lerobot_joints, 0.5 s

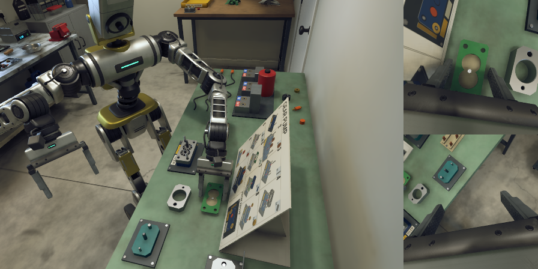R joints 55 78 -33 118 -103 91 37, 438 -371 1064, 47 -2 -88, -6 -100 0, 110. L joints 69 7 -73 54 -108 55 -12, 618 -43 874, 33 -45 -83, -81 -58 0, 69. Torso joints 408. Base. Camera 998 -364 1558, -60 47 -65, 65 76 -6
{"right_j1.pos": 55.0, "right_j2.pos": 78.0, "right_j3.pos": -32.9, "right_j4.pos": 118.2, "right_j5.pos": -103.2, "right_j6.pos": 91.1, "right_j7.pos": 37.1, "right_grip.pos": 100, "left_j1.pos": 69.2, "left_j2.pos": 6.8, "left_j3.pos": -73.0, "left_j4.pos": 53.8, "left_j5.pos": -108.1, "left_j6.pos": 55.4, "left_j7.pos": -12.5, "left_grip.pos": 63, "t1.pos": 408.1, "forward.pos": 0.0, "left.pos": 0.0, "turn_left.pos": 0.0}

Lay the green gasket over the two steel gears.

{"right_j1.pos": 55.0, "right_j2.pos": 78.0, "right_j3.pos": -32.9, "right_j4.pos": 118.2, "right_j5.pos": -103.1, "right_j6.pos": 91.0, "right_j7.pos": 37.1, "right_grip.pos": 100, "left_j1.pos": 71.1, "left_j2.pos": 7.5, "left_j3.pos": -72.4, "left_j4.pos": 55.8, "left_j5.pos": -107.0, "left_j6.pos": 57.8, "left_j7.pos": -12.5, "left_grip.pos": 47, "t1.pos": 408.1, "forward.pos": 0.2, "left.pos": 0.1, "turn_left.pos": 0.0}
